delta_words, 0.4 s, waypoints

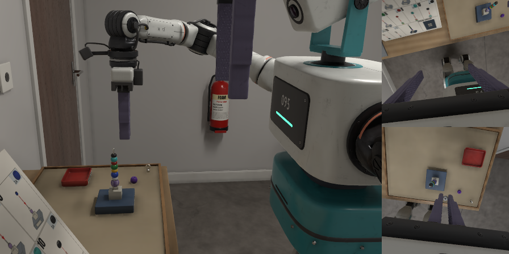R -157 272 821, -1 100 0, -12 0 99, 14. L 58 83 505, 0 100 0, -5 0 100, 128. Base. Camera 453, 1 29 96, 100 -2 0

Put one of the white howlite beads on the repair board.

R right 39 down 99 away 105 tipaway 0 close 3 L right 0 B500500500
